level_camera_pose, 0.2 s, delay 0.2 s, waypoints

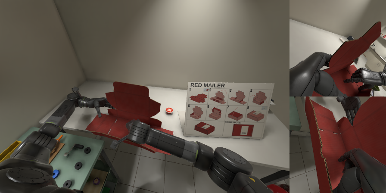R -67 556 327, 11 99 8, -48 -2 88, 66, tips 15 -12 123, 15 96 126, 6 43 74, -10 40 66, -21 39 60. L -218 470 439, 72 23 -65, -66 -7 -75, 96, tips 15 12 123, 22 -108 123, 4 -107 125, -13 -107 122, -28 -104 102. Base. Head 22 38. Camera 1391, -1 64 77, 100 1 0
R483639332511599508452498588066t500500500i500500500m500500500r500500500l500500500 L446618360572523435434493425096t500500500i500500500m500500500r500500500l500500500 B500500500 E500500

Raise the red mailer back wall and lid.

R485642332514599504454503588071t500498499i503504499m500499499r500499499 L449619368582504443445477420096t500500501i499501501m500501500l500501500
